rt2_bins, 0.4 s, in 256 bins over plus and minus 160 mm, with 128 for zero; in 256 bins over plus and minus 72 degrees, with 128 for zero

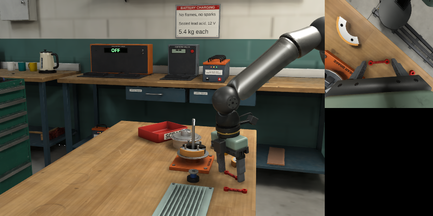R 472 143 14, -10 -10 -99, -71 71 0, 74. Camera 418 1104 406, 26 -94 -21, -96 -27 0

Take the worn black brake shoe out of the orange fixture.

0 133 125 148 128 128 120 84
